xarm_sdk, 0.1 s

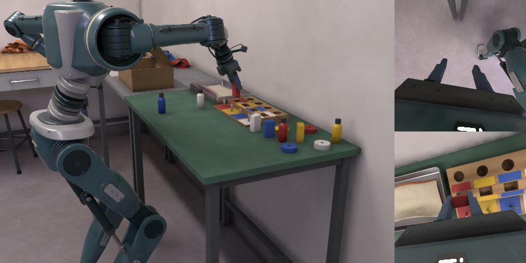R 634 -32 869, 42 -6 -91, -17 -98 -1, 34. L 128 396 702, 8 -3 -100, -31 -95 1, 60. Base. Camera -447 -1420 1305, 51 79 -34, 84 -54 -1
right.set_servo_cartesian([633.8, -32.0, 868.5, -179.3, -25.1, -10.3])
right.set_gripper_position(260)
left.set_servo_cartesian([127.8, 395.6, 702.0, 179.7, -5.1, -17.9])
left.set_gripper_position(466)
base.move(0.0, 0.0, 0.0)

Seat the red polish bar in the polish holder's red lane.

right.set_servo_cartesian([637.0, -34.6, 865.5, -179.3, -25.2, -10.3])
right.set_gripper_position(222)
base.move(-0.2, 0.1, 0.0)
